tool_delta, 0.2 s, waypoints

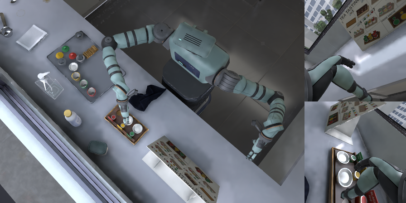R -123 1407 411, 0 100 0, 7 0 -100, 67, tips 13 -1 105, 18 79 106, 3 79 106. L 549 1335 210, -1 100 0, 40 0 92, 81, tips 13 10 103, 18 -89 104, 3 -89 105. Base. Camera 1479, 2 94 34, 100 -2 0

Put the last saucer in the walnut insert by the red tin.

R470466496500500514505t500497500i500503500m500502500 L500500500 B500500500
